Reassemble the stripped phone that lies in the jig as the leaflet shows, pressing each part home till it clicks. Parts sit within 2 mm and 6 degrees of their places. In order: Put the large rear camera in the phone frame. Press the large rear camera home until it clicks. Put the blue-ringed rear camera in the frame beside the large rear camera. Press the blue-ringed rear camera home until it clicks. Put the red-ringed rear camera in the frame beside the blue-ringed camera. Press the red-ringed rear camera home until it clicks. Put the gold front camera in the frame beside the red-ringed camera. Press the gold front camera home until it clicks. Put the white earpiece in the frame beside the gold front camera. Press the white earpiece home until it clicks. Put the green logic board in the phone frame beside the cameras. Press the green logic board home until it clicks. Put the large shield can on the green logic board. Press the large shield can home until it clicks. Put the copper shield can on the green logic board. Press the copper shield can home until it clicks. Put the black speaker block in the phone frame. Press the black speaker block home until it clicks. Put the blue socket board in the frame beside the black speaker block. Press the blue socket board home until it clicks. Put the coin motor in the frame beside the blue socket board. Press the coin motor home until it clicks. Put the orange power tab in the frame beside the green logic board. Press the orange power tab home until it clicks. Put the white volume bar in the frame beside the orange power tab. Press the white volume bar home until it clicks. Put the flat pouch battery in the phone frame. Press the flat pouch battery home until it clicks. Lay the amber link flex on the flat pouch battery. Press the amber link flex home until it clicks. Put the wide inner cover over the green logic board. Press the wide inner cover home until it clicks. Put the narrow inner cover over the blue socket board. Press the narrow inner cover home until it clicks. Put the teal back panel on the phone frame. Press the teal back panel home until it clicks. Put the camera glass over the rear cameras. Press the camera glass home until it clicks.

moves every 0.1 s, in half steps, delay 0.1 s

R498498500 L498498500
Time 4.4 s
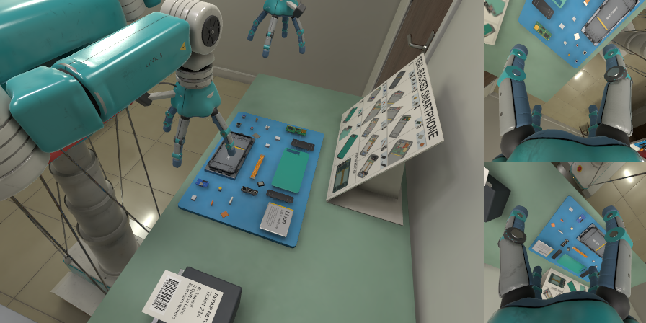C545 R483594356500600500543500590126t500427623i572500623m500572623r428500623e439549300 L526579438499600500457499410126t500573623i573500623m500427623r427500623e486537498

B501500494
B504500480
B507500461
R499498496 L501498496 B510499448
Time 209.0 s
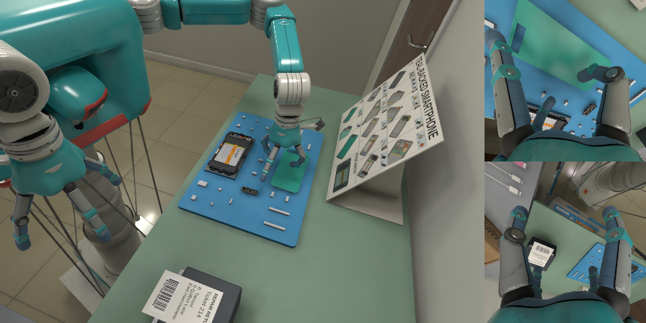C545 R441593312500600500560500580126t500427623i572500623m500572623r428500623e391551263 L536637386503600498585496448054t500533615i593500611m500466616r404500609e519562456

L535514510503470505500t500513508m500487507e501504487
L527518508501476506500
L516520506501484504500
L507512502500492500500
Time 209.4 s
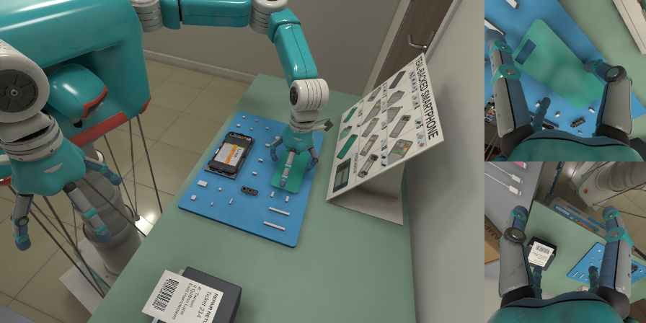C545 R442593312500600500560500580126t500427623i572500623m500572623r428500623e391550263 L542641388499600500593501464079t500545623i594500611m500453623r404500609e520564453

hold
Lt500501500i503500497
L499496502
hold
hold
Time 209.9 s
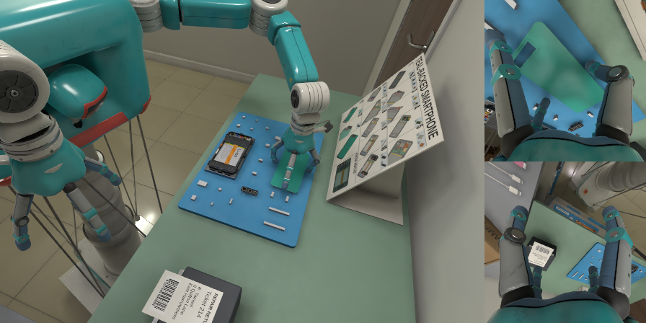C545 R442593312500600500560500580126t500427623i572500623m500572623r428500623e391550263 L542642388500600499594500465080t500546623i593500611m500453623r404500609e520564454

hold
L498504500502502500500
L498510500502504500500
L498510500
L500508502500502500500
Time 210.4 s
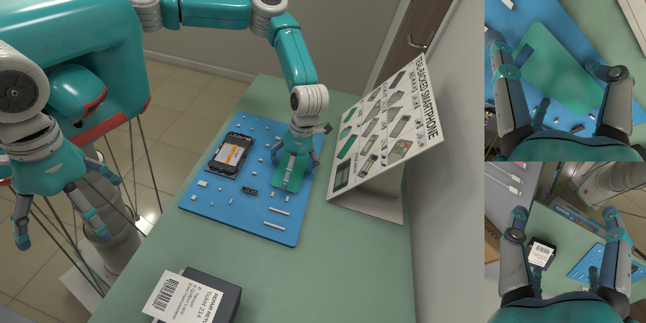C545 R442593312500600500560500580126t500427623i572500623m500572623r428500623e391550263 L542644388500600500593500463080t500546623i593500611m500453623r404500609e520565453

L499506502500502500500
L498502500
hold
L498500500
Lt500499500i503500497m500501500
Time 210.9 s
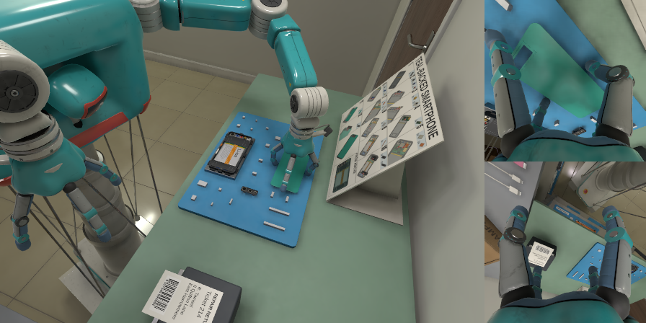C545 R441593312500600500560500580126t500427623i572500623m500572623r428500623e391550263 L542645388500600500593500462080t500546623i593500611m500453623r404500609e520566453

L498500500500500500500t500496500i502500499m500506500r502500502
Li499500500r505500504
Lt500496500i499500501m500507500r505500504
Lt500496500i496500503m500508500r504500503
Li495500504r505500503
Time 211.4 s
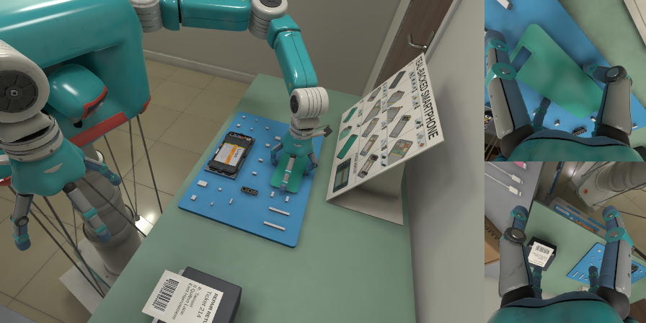C545 R441593312500600500560500580126t500427623i572500623m500572623r428500623e391550263 L542645388499600501593501462073t500542623i591500613m500455623r409500613e520566452

Li497500502r504500503
Li498500502
Li498500501r502500501
hold
Li499500500
L500498500i499500500
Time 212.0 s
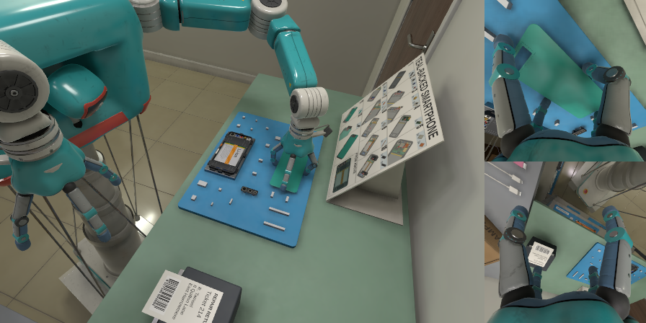C545 R441593312500600500560500580126t500427623i572500623m500572623r428500623e391550263 L542645388499600501593501462073t500541623i587500615m500455623r414500616e520566452

L498486500
L492472502
L471468509t500496500
L449472517
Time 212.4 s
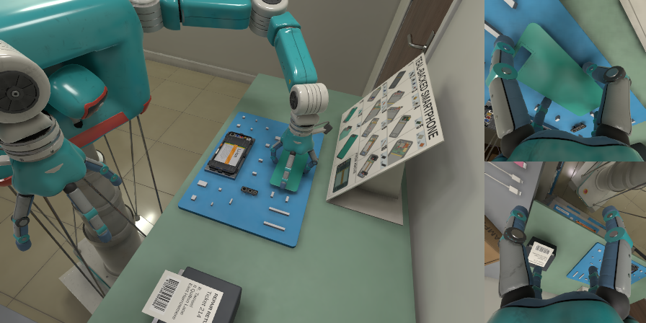C545 R442593312500600500560500580126t500427623i572500623m500572623r428500623e391550263 L539641388500600501593500462072t500542623i586500616m500457623r414500616e520563455

L432480524500498500500
L420484525
L414490526
L414494528500498500500
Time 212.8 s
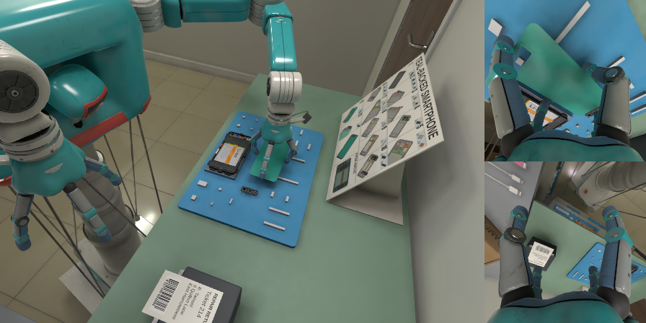C545 R441593312500600500560500580126t500427623i572500623m500572623r428500623e391550263 L523638393500600501593500463072t500542623i586500616m500457623r414500616e518560462

L416498528
L420500525
L431500522e497496511
L445502518499498502500e497494505
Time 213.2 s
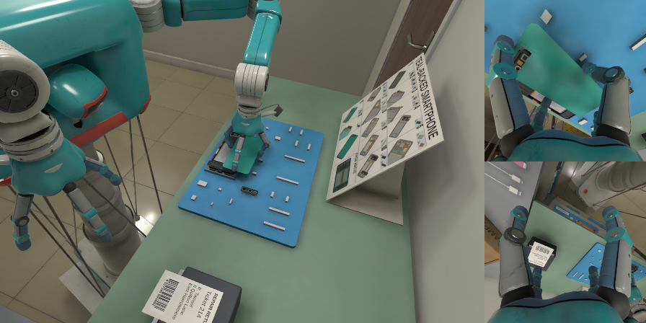C545 R441593313500600500560500580126t500427623i572500623m500572623r428500623e391550263 L505638399500600500593500464071t500542623i586500616m500457623r414500616e517559466

L462504512e499500502
L475504506e500504502
L487504505e500508500
hold
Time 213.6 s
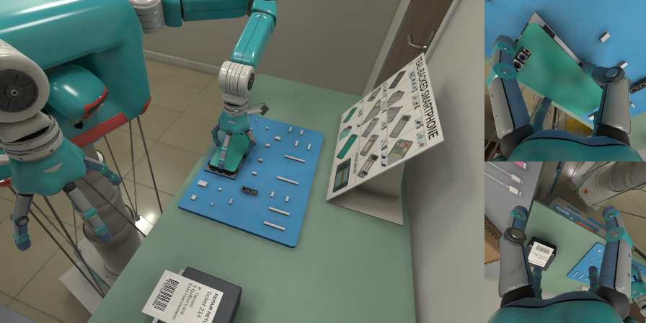C545 R441593312500600500560500580126t500427623i572500623m500572623r428500623e391550263 L500639401499600500594501465071t500542623i586500616m500457623r414500616e517559467

hold
L498498500
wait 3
L499500502
L499502502501500498500
L499502502
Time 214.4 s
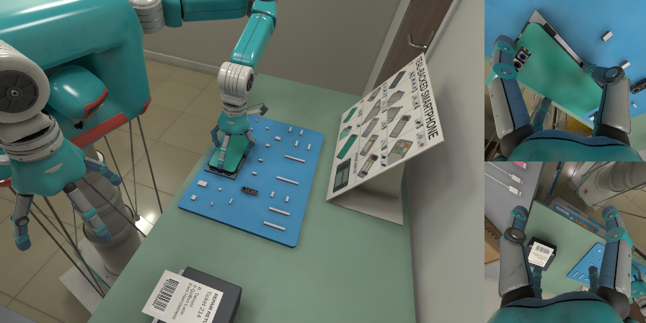C545 R441593312500600500560500580126t500427623i572500623m500572623r428500623e391550263 L500640401499600500594501465071t500542623i586500616m500457623r414500616e517560467

L498502500
hold
Lt500497500m500504500
Lt500499500m500501500
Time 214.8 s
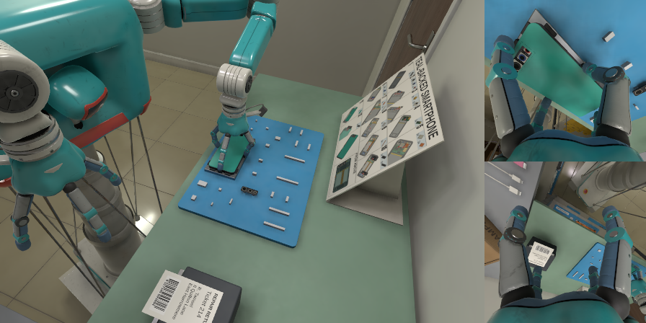C545 R441593312500600500560500580126t500427623i572500623m500572623r428500623e391550263 L500640401500600501594500465072t500542623i586500616m500456623r414500616e517560467

Lt500501500m500499500
Lt500502500m500498500
Lt500502500
hold
hold
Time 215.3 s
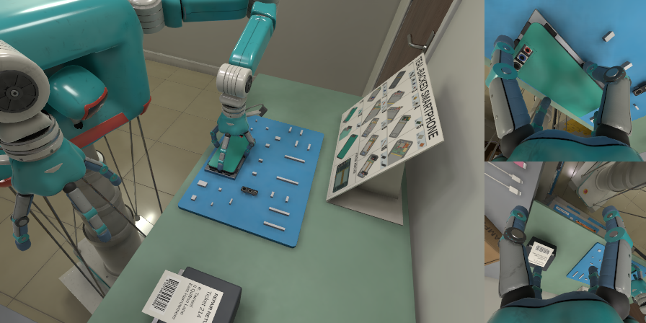C545 R441593312500600500560500580126t500427623i572500623m500572623r428500623e391550263 L500640401500600501594500465076t500544623i586500616m500455623r414500616e517560467

Lt500501500
Lt500501500
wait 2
L498486500
L500474500
L504472499497500495500i504500498r496500498
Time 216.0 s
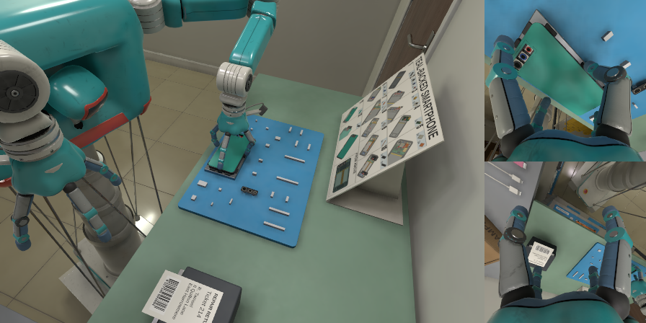C545 R441593312500600500560500580126t500427623i572500623m500572623r428500623e391550263 L500637401501600500594500465076t500544623i586500616m500455623r414500615e517559467

L510476498495500487500t500496498i510500493m500504499r490500493
L515482494493500481500t500495499m500507499r492500494
L518488491492500477500t500485497i501500499m500521496r499500499
L519494493492500477500t500496495i502500498m500505495r498500498
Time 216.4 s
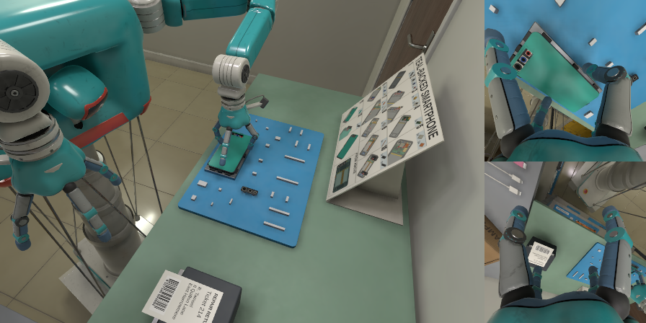C545 R441593312500600500560500580126t500427623i572500623m500572623r428500623e391550263 L504635399513599496593486465061t500537622i594500610m500463622r406500610e517558468

L519498493490500478500t500499495i502500498m500500495
L519500493490500478500t500501495m500496495r497500498
L517502494492500477500t500498496m500501495
L515506494493500481500m500504495
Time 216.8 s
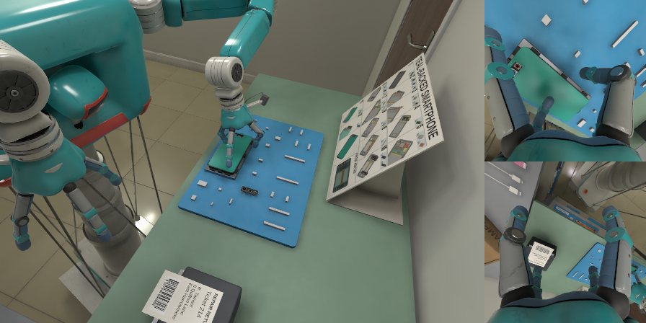C545 R441593312500600500560500580126t500427623i572500623m500572623r428500623e391550263 L508635398529595489589469467055t500534615i596500609m500466615r404500608e517559468

L513510495494500485500t500498498m500505496
L508512498497500488500t500498498m500504498e504506493
L504512499498500492500t500498497e503506495
L502508500t500497498
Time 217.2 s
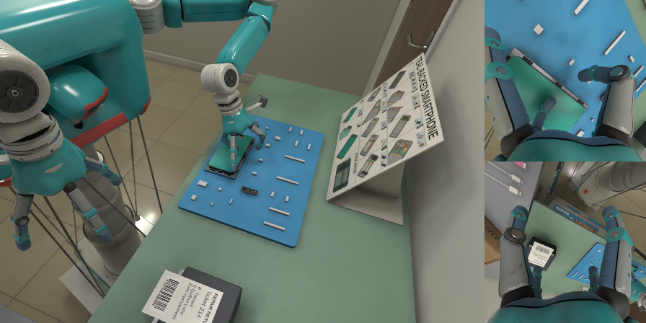C545 R441593312500600500560500580126t500427623i572500623m500572623r428500623e391550263 L511638397537592487586460467048t500532612i596500608m500471612r404500608e517562466

L500508502t500497499m500504498
L499510502t500495499i497500503m500510495r502500502
L498512500t500499500i501500500m500499500r501500500
L500514500t500499500i499500501m500502500
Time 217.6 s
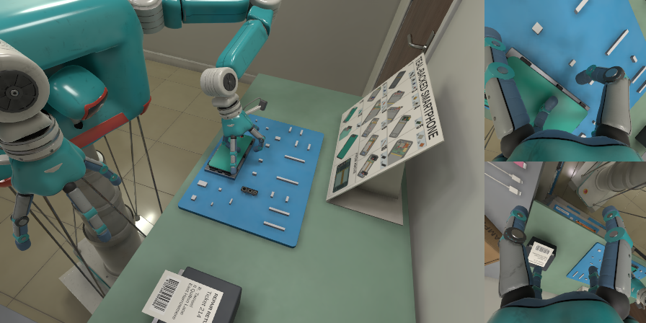C545 R441593313500600500560500580126t500427623i572500623m500572623r428500623e391550263 L511640397537592487586460467037t500527611i596500609m500477608r405500609e517563466

L504518499t500501500i501500499m500494503r499500499
L504520499m500492504r498500498
L506522499m500490506r498500498
Lm500488506r497500497
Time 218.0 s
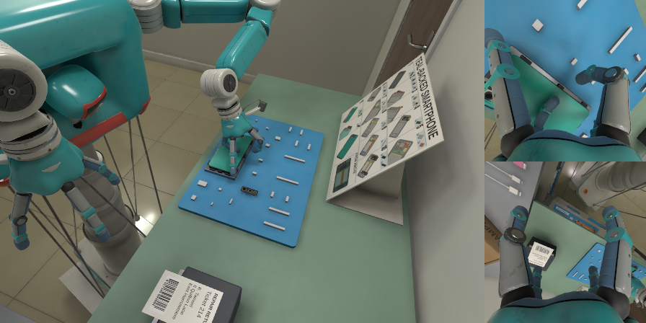C545 R441593313500600500560500580126t500427623i572500623m500572623r428500623e391550263 L510641397536592487586462467037t500528611i595500610m500478607r407500611e517564466

Lm500487507r498500498
Li502500498m500486508r498500498
Lm500485508
L504516499t500502500m500483508r498500498
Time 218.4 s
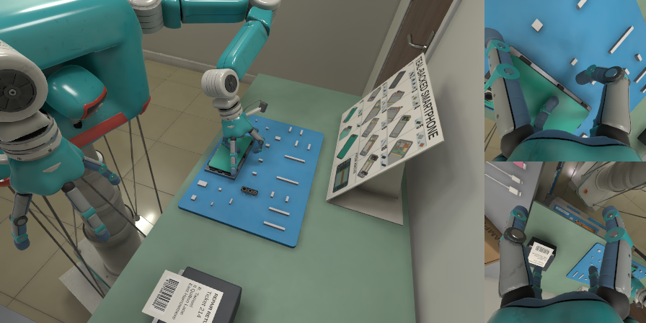C545 R441593313500600500560500580126t500427623i572500623m500572623r428500623e391550263 L511641397535593487586462467039t500528611i595500610m500476609r408500613e517564466

L502502500m500482507r495500496
L501486498m500482507
L500474477501500504500m500483505
L501468454503500514500
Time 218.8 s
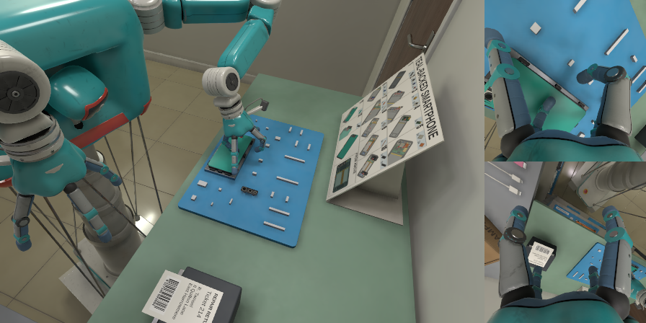C545 R442593313500600500560500580126t500427623i572500623m500572623r428500623e391550263 L511638395534593487587464466055t500530611i595500610m500462616r405500610e518562465

L503474431506500523500m500501498
L506488418507500529500m500510496e512494425
L505502416508500531500m500511495
L505512420507500529500
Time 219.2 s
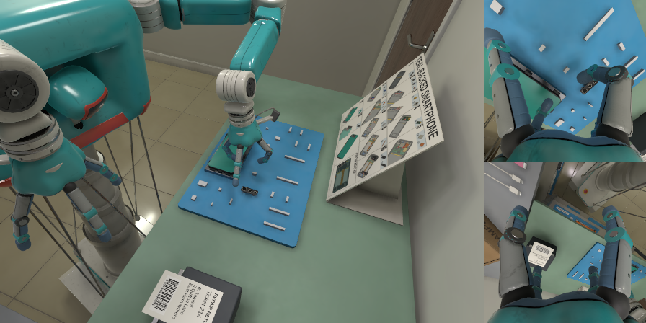C545 R442593312500600500560500580126t500427623i572500623m500572623r428500623e391550263 L512636378515599493592484465050t500530611i595500610m500466613r404500609e520561450

L504522433504500526500t500500501
L502528450503500520500
L501530473503500512500m500501500
L499524488t500500499
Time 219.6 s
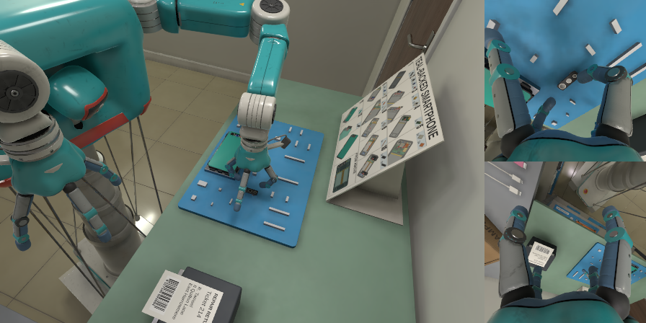C545 R442593312500600500560500580126t500427623i572500623m500572623r428500623e391550263 L512642367499600497594500465047t500530612i595500610m500469611r404500609e520567439

L498514499
hold
hold
L500496500
hold
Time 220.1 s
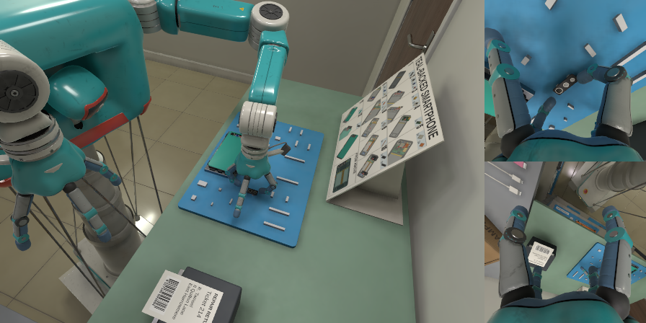C545 R441593312500600500560500580126t500427623i572500623m500572623r428500623e391550263 L512644366499600497594500465047t500530611i595500610m500470611r404500609e520569438

hold
hold
L498502500500498502500
L498506500
L499508502
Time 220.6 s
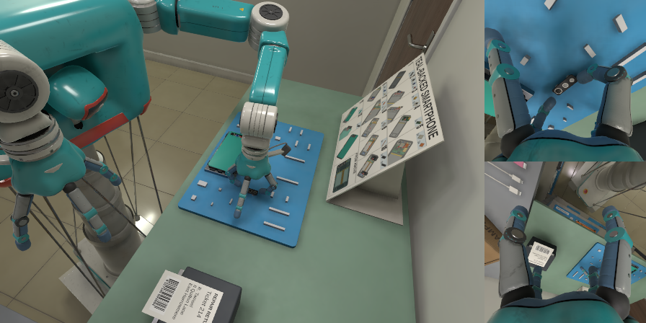C545 R442593312500600500560500580126t500427623i572500623m500572623r428500623e391550263 L512645366498600497594501466047t500530611i595500610m500470611r404500609e520569437

L499506502
L498504500
L500502500
hold
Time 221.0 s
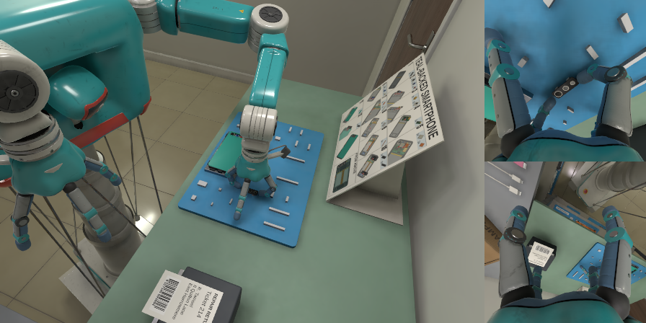C545 R441593312500600500560500580126t500427623i572500623m500572623r428500623e391550263 L512646366498600497594501466047t500530611i595500610m500470611r404500609e519570437

hold
Lt500498500m500502500
Lt500499501i501500499r501500500
Lt500498500r499500499
Lt500501500m500502499r500500499
Lt500499500i502500498m500503500r498500498
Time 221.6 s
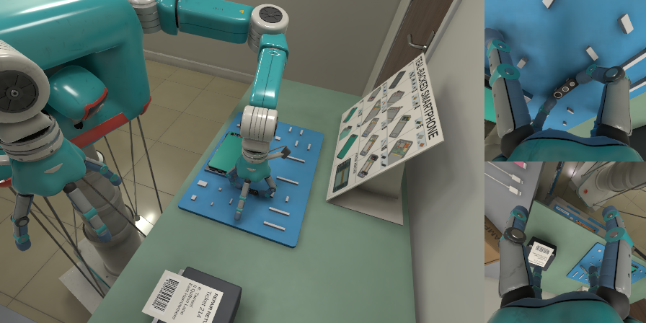C545 R441593312500600500560500580126t500427623i572500623m500572623r428500623e391550263 L512646366498600497594501466043t500529611i594500610m500472611r406500611e519570437

Lt500498500m500504500
Lt500497500m500504501r497500497
Lt500494500m500504500
Lt500498500m500501500
Li501500499m500502499r498500498
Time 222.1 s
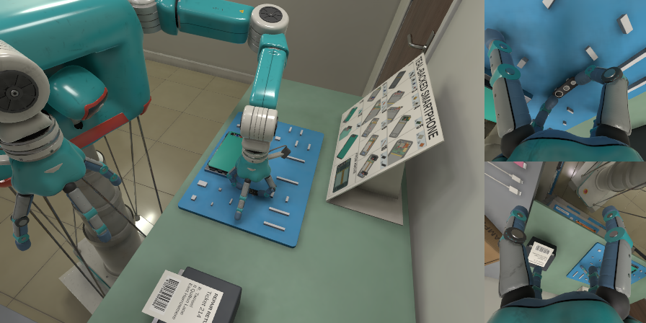C545 R441593312500600500560500580126t500427623i572500623m500572623r428500623e391550263 L512646366498600497594500466038t500526612i594500611m500475611r407500611e519570437

Lt500499499i499500500r499500499
Lr499500499
Lm500502499r499500499
hold
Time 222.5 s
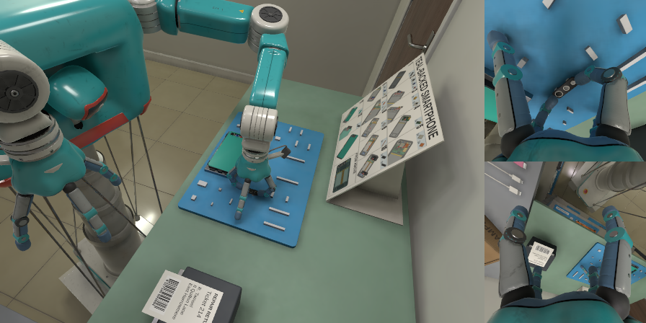C545 R441593312500600500560500580126t500427623i572500623m500572623r428500623e391550263 L512646366498600497594501466039t500527611i590500614m500475611r409500613e519570437

hold
L497482505
L495464514
L492454535
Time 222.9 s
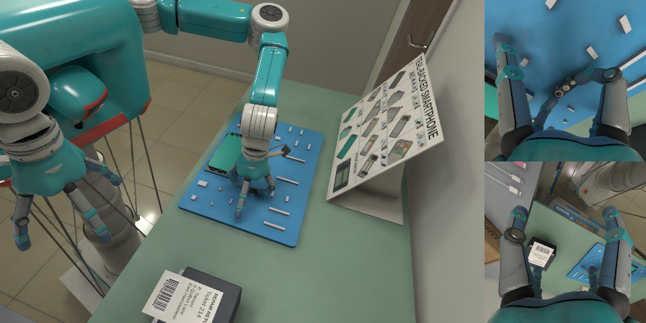C545 R442593312500600500560500580126t500427623i572500623m500572623r428500623e391550263 L512643367498600497594501466038t500527611i589500614m500475611r410500614e520568439

L489458561500502500500
L484466584
L482476600500502500500
L481486604
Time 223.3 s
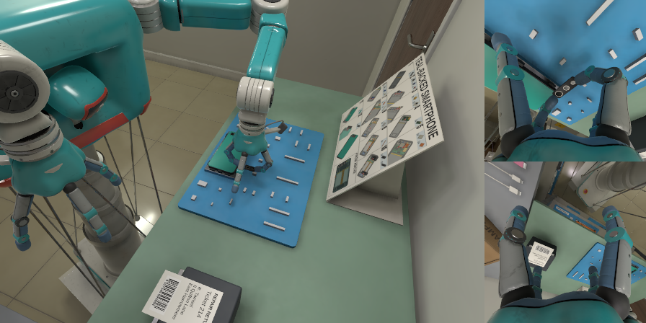C545 R442593312500600500560500580126t500427623i572500623m500572623r428500623e391550263 L509636384498600497594500465038t500527611i589500614m500475611r410500614e519562456

L481494604500502500500e479470596
L481498604e472474592
L482504600e466478587
L483512589502502501500e467486574
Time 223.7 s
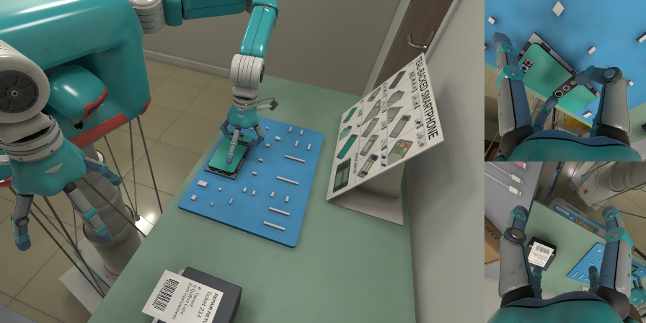C545 R441593313500600500560500580126t500427623i572500623m500572623r428500623e391551263 L505636409499600496593500464038t500527611i589500614m500475611r410500614e514556476

L487514571
L491518548
L495518528
L497512511
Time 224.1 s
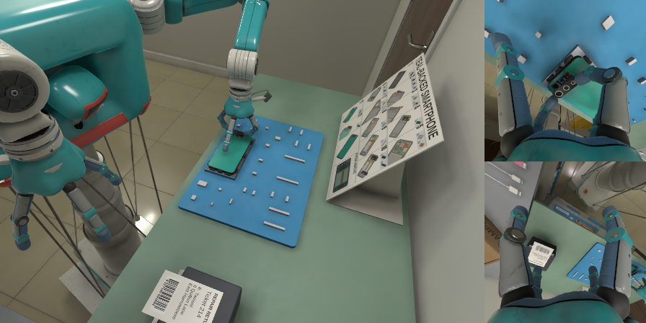C545 R441593313500600500560500580126t500427623i572500623m500572623r428500623e391550263 L504640418498600497593501463038t500527611i589500614m500475611r410500614e509555485

hold
hold
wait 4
L500500502500500498500
L501502504
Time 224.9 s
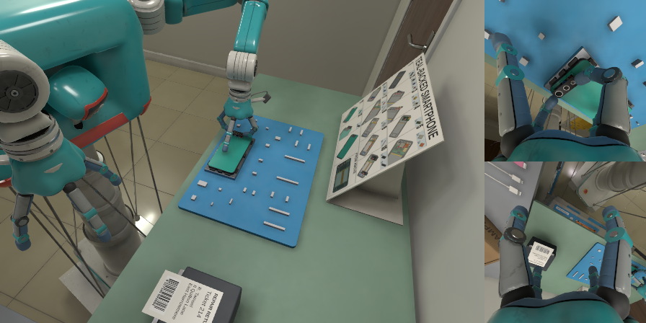C545 R441593312500600500560500580126t500427623i572500623m500572623r428500623e391550263 L503641418498600497593501463038t500527611i589500614m500475611r410500614e509556485

L499504502
L499502502498498500500
L500500500
L500500500i503500498r498500499
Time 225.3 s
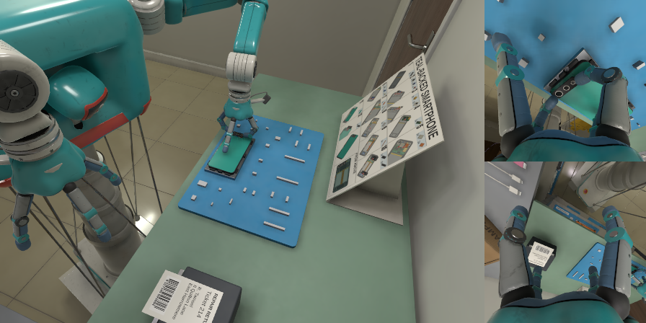C545 R441593312500600500560500580126t500427623i572500623m500572623r428500623e391550263 L504642418499600496593500464038t500527611i589500614m500475611r410500614e509556486

Lt500499500i501500499m500501500r499500500
Lt500501500i501500500m500499500
Lt500503500m500498500
Li499500501m500496500
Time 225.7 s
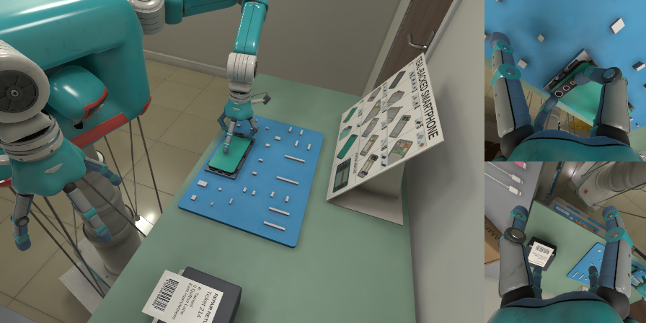C545 R441593312500600500560500580126t500427623i572500623m500572623r428500623e391550263 L504642418499600496593500464039t500527611i591500613m500474611r410500614e509556486

Li502500499r497500498
Li504500496r495500496
hold
Li506500495r496500496
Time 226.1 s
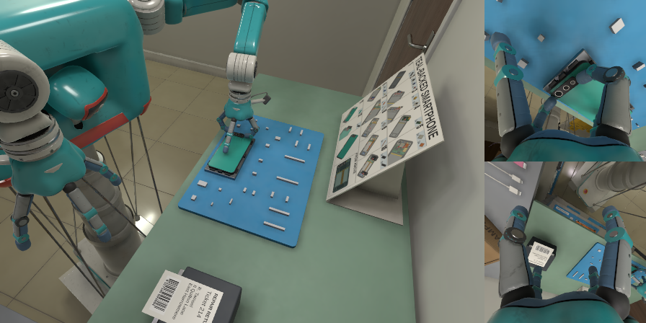C545 R441593312500600500560500580126t500427623i572500623m500572623r428500623e391550263 L504642418499600496593500464045t500529611i590500614m500471611r407500611e509556486

hold
Li506500495r498500498
Li503500497r497500497
Li501500499
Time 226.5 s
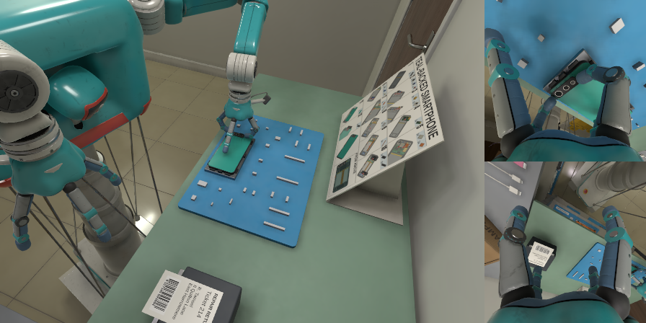C545 R441593312500600500560500580126t500427623i572500623m500572623r428500623e391550263 L504642418499600496593500464045t500530611i596500609m500471611r407500611e509556486

L500496502t500501501m500501500
L502486500499500494500t500499499i499500501m500505498r497500498
L506476499497500488500t500499500i500500499m500501500r497500497
L513476495496500483500t500497499i499500501m500505498r498500498
